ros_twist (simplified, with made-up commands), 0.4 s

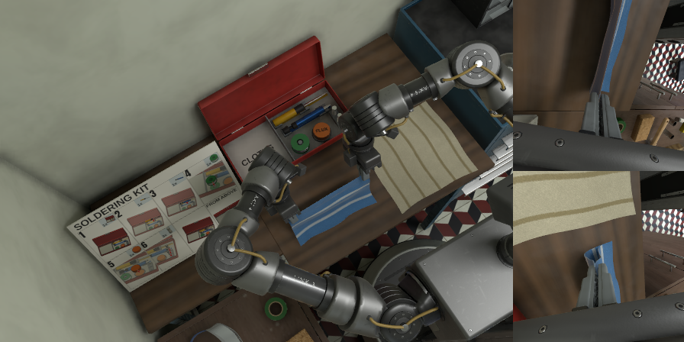R 406 92 87, -35 7 -94, -94 -1 35, 2. L 404 318 89, -34 -8 -94, -94 -1 34, 2. Base. Camera 76 415 1428, 35 -6 -94, -49 -86 -13

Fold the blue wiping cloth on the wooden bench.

right_twist: {linear: {x: 0.138, y: 0.001, z: -0.097}, angular: {x: 0.00, y: 0.00, z: 0.00}}
right_gripper: {position: 0.000}
left_twist: {linear: {x: 0.138, y: 0.000, z: -0.096}, angular: {x: -0.01, y: 0.02, z: 0.00}}
left_gripper: {position: 0.002}
cmd_vel: {linear: {x: 0.000, y: 0.000}, angular: {z: 0.000}}
